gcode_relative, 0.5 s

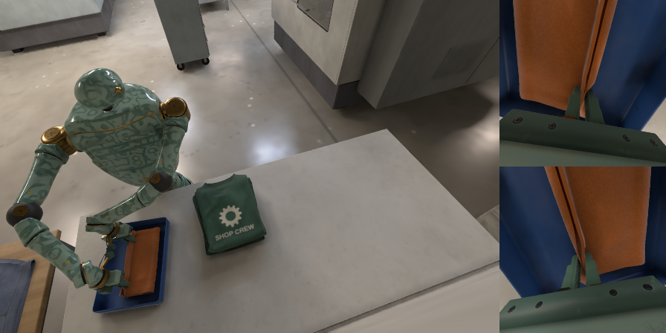R 588 -160 828, 4 18 -98, 16 97 18, 10. L 402 -130 827, 3 17 -99, -16 -97 -17, 10. Base. Camera 957 345 1853, -60 13 -79, 30 95 -7

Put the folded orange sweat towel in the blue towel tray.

T1 G91 G1 X-1.2 Y-5.4 Z1.0 A-1.7 B0.2 C-0.1 S36.5
T2 G91 G1 X-0.8 Y-5.7 Z0.4 A-1.6 B0.3 C-0.2 S36.0
